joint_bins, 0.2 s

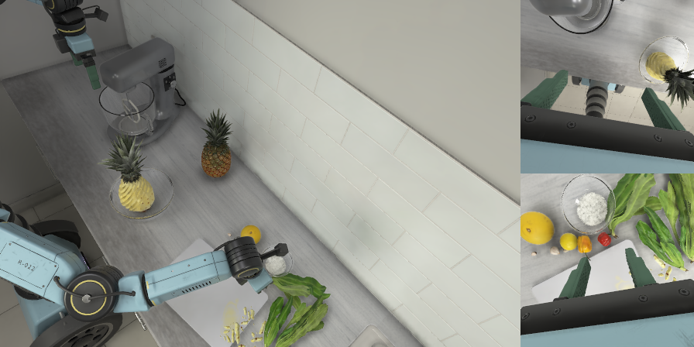R joints 54 60 -30 52 -115 82 163, 512 -634 889, 32 0 -95, -4 -100 -2, 53. L joints 124 14 -93 84 -57 99 -108, 397 15 1164, 0 0 -100, 0 -100 0, 110. Torso joints 233. Camera 216 -851 1763, 46 43 -78, 77 -62 12

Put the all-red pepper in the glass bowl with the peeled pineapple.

128 128 128 127 128 128 127 122 128 128 128 128 128 128 128 255 128
